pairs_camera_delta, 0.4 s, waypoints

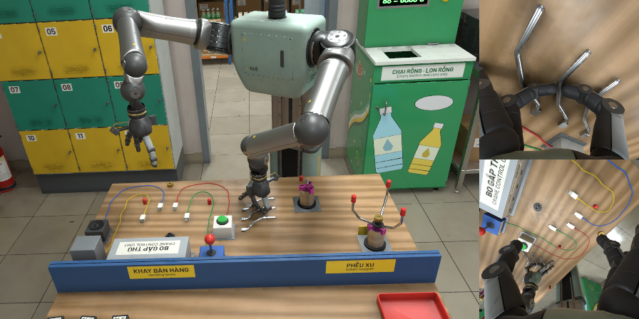R -319 -16 1427, 6 86 51, -57 -38 72, 113, tips 0 -67 145, 23 102 129, 0 64 147, -23 100 132. L 79 196 1619, 5 86 50, 55 40 -74, 6, tips 0 13 128, 23 -102 130, 0 -11 130, -23 -102 130. Base. Camera 996, -5 -86 -51

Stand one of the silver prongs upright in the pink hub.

R: position x=+0 y=+0 z=+0 grip=+1 thumb thumb_x=+0 thumb_y=+0 thumb_z=+0 index index_x=+0 index_y=+1 index_z=+0 middle middle_x=+0 middle_y=+0 middle_z=+1 ring ring_x=+0 ring_y=+4 ring_z=-4 | L: position x=+0 y=+0 z=+0 rotation rx=+0.3 ry=+0.5 rz=+0.1 grip=-6 thumb thumb_x=+0 thumb_y=-4 thumb_z=-1 index index_x=+0 index_y=+7 index_z=+6 middle middle_x=+0 middle_y=+7 middle_z=-2 ring ring_x=+0 ring_y=+7 ring_z=+6
